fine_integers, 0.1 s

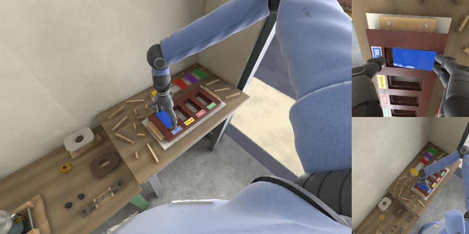R 632 -80 72, -3 -2 -100, 90 44 -3, 124, tips 0 -74 176, 15 73 178, -15 72 178. Base. Head -13 53. Camera 130 -21 744, 58 -13 -80, -23 -97 0
63159,-8045,7174,-16563,-26512,486,12415,0,-7416,17634,1517,7256,17797,-1517,7242,17798,0,0,0,-2275,9260

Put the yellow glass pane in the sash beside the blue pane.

61437,-8917,7148,-16552,-26499,481,12423,0,-7409,17638,1517,7276,17794,-1517,7290,17791,0,-1,1,-2282,9236
